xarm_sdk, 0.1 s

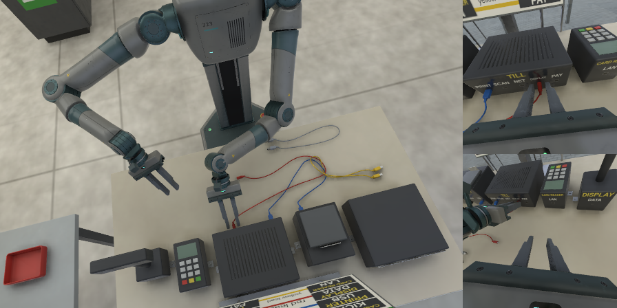R 564 -353 985, 51 36 -78, 13 -93 -34, 36. L 739 -153 905, 77 0 -63, 0 -100 0, 30. Base. Camera 952 -88 2010, -42 0 -91, 22 97 -10
right.set_servo_cartesian([564.4, -353.2, 984.5, -156.5, -31.3, -4.9])
right.set_gripper_position(239)
left.set_servo_cartesian([738.5, -152.5, 905.2, -179.9, -50.8, -0.1])
left.set_gripper_position(197)
base.move(0.0, 0.0, 0.0)

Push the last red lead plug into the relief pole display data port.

right.set_servo_cartesian([574.7, -326.7, 995.2, -134.7, -38.3, -22.2])
left.set_servo_cartesian([717.2, -152.0, 924.0, -179.8, -50.7, -0.1])
base.move(0.3, 0.0, 0.0)
